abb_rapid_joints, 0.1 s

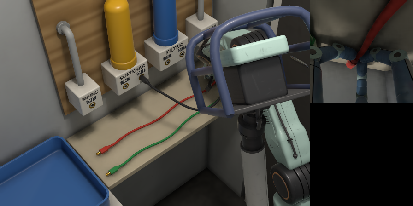R joints 16 28 95 -36 32 14, 536 -253 3, 20 -43 -88, 98 4 21, 7, tips 0 -17 130, 3 3 133, -10 7 130. Torso joints 125. Camera -422 738 1276, 57 -40 -72, -62 -78 -6
MoveAbsJ [16.2,27.6,95.0,-36.0,31.8,13.7], vmax, fine, tool0;
g_MoveTo 6.7;
Set_thumb [0.0,-17.3,130.4];
Set_index [2.9,3.4,133.0];
Set_middle [-10.1,7.0,129.6];
Set_torso [124.7];

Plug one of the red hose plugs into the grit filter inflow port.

MoveAbsJ [15.8,26.7,96.1,-36.6,31.1,13.2], vmax, fine, tool0;
g_MoveTo 0.0;
Set_thumb [0.0,-13.4,130.4];
Set_index [-3.6,-2.1,127.4];
Set_middle [-8.1,4.5,129.0];
